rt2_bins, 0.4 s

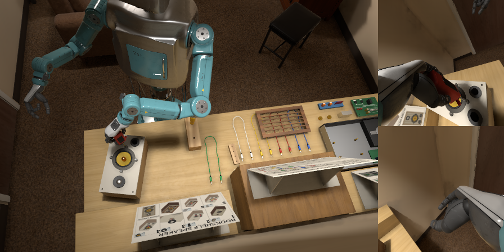R 497 -390 1128, 55 54 -64, 70 -71 0, 20, tips 15 22 124, 16 71 125, 6 43 74. L 498 -11 1146, 0 -1 -100, -82 57 0, 36, tips 12 -21 124, 24 -71 125, 7 -72 125. Base. Camera 805 370 2238, -38 -7 -92, -28 96 4

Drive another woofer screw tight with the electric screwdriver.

0 128 128 128 128 128 128 202 128 128 128 128 128 128 128 128 128 128 128 127 128 128 128 200 128 128 128 128 128 128 128 128 128 128 128 128
